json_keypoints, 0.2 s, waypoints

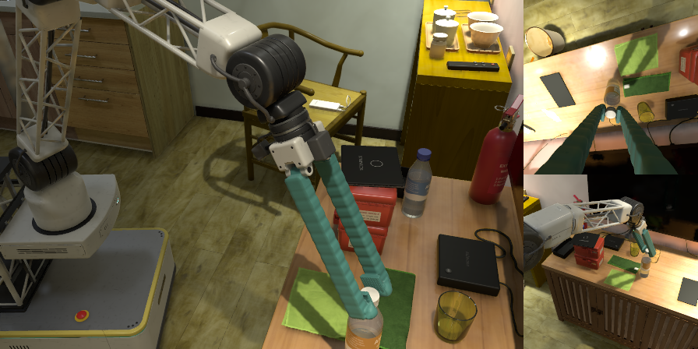R 934 -646 216, 40 -30 -87, 60 80 0, 31. Camera 783 -1151 843, -3 81 -59, 100 1 -4
{"arm": {"points": [886.4, -610.4, 319.5, 919.2, -666.8, 215.7, 949.7, -625.9, 215.6]}}

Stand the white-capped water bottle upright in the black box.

{"arm": {"points": [886.5, -607.8, 342.7, 921.1, -661.7, 238.8, 948.0, -625.7, 238.8]}}
